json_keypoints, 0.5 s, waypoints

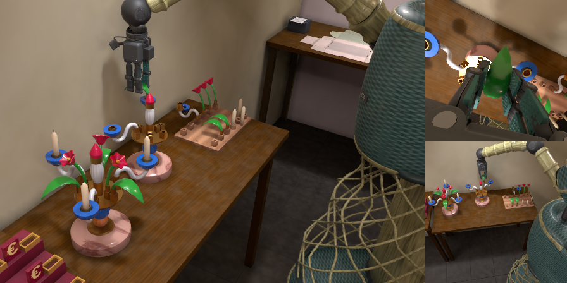R 911 -26 276, -2 0 -100, -36 -93 1, 31. Base. Camera 726 1263 885, -4 -85 -53, -100 0 8
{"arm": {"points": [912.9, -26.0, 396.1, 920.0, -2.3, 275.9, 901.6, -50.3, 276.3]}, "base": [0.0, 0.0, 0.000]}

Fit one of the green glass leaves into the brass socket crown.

{"arm": {"points": [945.4, 6.2, 354.9, 948.5, 15.6, 234.8, 941.3, -4.5, 235.0]}}
